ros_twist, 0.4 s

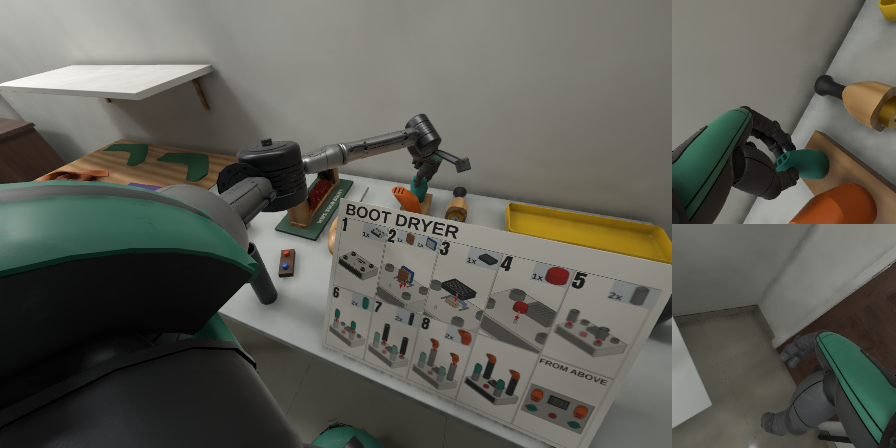R 437 -397 234, -1 1 -100, 82 -57 -1, 68, tips 15 5 124, 23 88 126, 6 88 125, -10 40 66, -21 39 60. L 699 370 92, 0 28 -96, -100 -4 -1, 15, tips 15 -30 124, 24 -60 126, 6 -60 125, -10 -40 65, -21 -39 59. Base. Head 46 38. Camera 117 62 534, 46 57 -68, 71 -69 -10

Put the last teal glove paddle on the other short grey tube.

right_twist: {linear: {x: 0.000, y: 0.000, z: 0.000}, angular: {x: 0.00, y: 0.00, z: 0.00}}
right_gripper: {position: 0.068}
right_thumb: {thumb_x: 0.000, thumb_y: 0.000, thumb_z: 0.000}
right_index: {index_x: 0.000, index_y: 0.000, index_z: 0.000}
right_middle: {middle_x: 0.000, middle_y: 0.000, middle_z: 0.000}
right_ring: {ring_x: 0.000, ring_y: 0.000, ring_z: 0.000}
right_little: {little_x: 0.000, little_y: 0.000, little_z: 0.000}
left_twist: {linear: {x: 0.000, y: -0.002, z: 0.018}, angular: {x: 0.00, y: 0.00, z: 0.00}}
left_gripper: {position: 0.000}
left_thumb: {thumb_x: -0.001, thumb_y: 0.003, thumb_z: 0.001}
left_index: {index_x: -0.001, index_y: 0.003, index_z: -0.001}
left_middle: {middle_x: 0.001, middle_y: 0.002, middle_z: -0.002}
left_ring: {ring_x: 0.000, ring_y: 0.000, ring_z: -0.007}
left_little: {little_x: 0.001, little_y: -0.002, little_z: -0.007}
cmd_vel: {linear: {x: 0.000, y: 0.000}, angular: {z: 0.000}}
head: {pan: 0.00, tilt: 0.00}
